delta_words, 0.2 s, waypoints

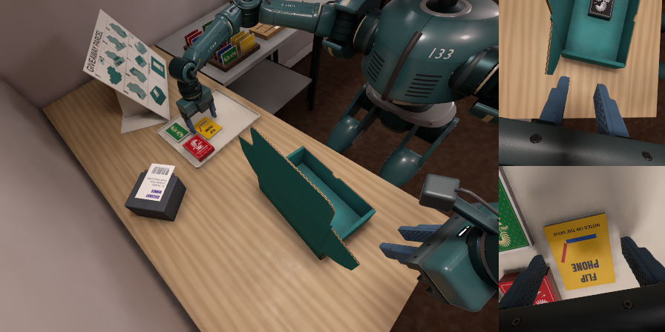R -234 587 590, 0 100 0, 68 0 73, 88. L 175 363 93, -23 91 35, 82 0 57, 30. Base. Camera 617, -10 83 55, 99 12 0

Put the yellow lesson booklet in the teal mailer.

R left 1 down 13 away 1 tipaway 0 L right 0 B500500500
